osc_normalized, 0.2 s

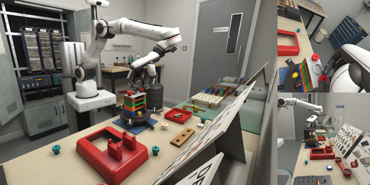R 589 90 168, -3 -3 -100, -57 -82 4, 9, tips 25 45 154, 25 87 157, 9 64 90, -14 61 80, -31 59 73. Base. Camera 1123 -361 361, -74 61 -29, 63 77 1

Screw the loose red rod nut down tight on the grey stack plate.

[0.001, 0.000, 0.010, 0.001, -0.004, -0.006, 1.00, -0.001, -0.083, 0.038, -0.019, 0.086, 0.051, 0.000, 0.000, 0.000, 0.000, 0.000, 0.000, 0.000, 0.000, 0.000, 0.000, 0.000, 0.000]
